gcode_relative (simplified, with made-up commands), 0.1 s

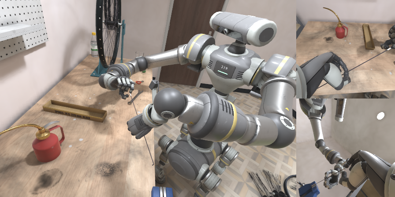R 603 -173 1089, 35 90 -27, -30 38 87, 4, tips 14 27 91, 15 52 91, 5 36 62, -9 34 55, -18 33 50. L 645 -54 1045, -59 -32 -74, -79 42 45, 0, tips 14 -33 90, 17 -43 92, 5 -37 57, -8 -34 51, -18 -34 47. Camera 938 215 1413, -64 -55 -54, -71 69 13

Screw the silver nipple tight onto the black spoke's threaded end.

T1 G91 G1 X-1.0 Y0.1 Z-0.5 A-4.5 B-10.4 C3.8 S4.2
